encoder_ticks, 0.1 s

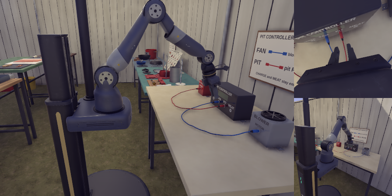R joints 0 43 79 0 37 0, 637 4 111, 36 0 -93, 1 -100 0, 27. Torso joints 519. Base. Camera 156 -885 438, 11 93 -35, 99 -11 1
2044,2535,2944,2049,2474,2048,27,519,0,0,2048

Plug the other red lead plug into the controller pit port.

2045,2458,3012,2049,2486,2048,27,519,0,0,2048
